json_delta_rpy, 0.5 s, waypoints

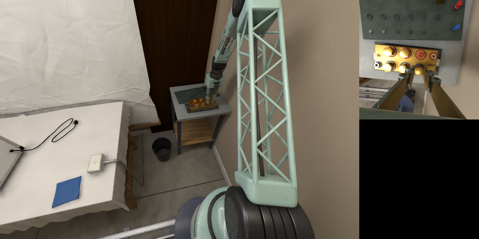R 845 -244 89, 0 0 -100, -4 -100 0, 28. Camera 55 194 859, 63 -13 -77, -20 -98 0

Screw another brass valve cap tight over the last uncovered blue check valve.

{"arm": {"position": {"x": 0.2, "y": 1.0, "z": 0.0}, "rotation": {"roll": 0.0, "pitch": 0.0, "yaw": 1.0}, "grip": 0.22}}
